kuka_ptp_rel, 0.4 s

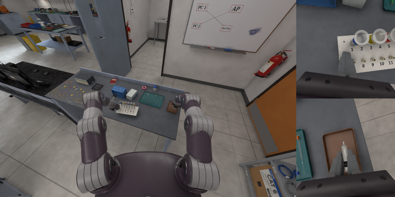R joints 8 68 22 53 -15 12 -149, 643 -288 59, 41 -12 -90, -41 -91 -7, 15. L joints 18 70 8 70 53 21 88, 608 296 69, 38 -18 -91, -44 -90 0, 0. Torso joints 868. Base. Camera 19 -1 881, 66 0 -75, 0 -100 0

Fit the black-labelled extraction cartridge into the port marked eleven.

R: PTP_REL {A1 -2.48, A2 -10.50, A3 6.84, A4 6.52, A5 1.35, A6 -6.04, A7 16.16}
R: GRIP(0.0)
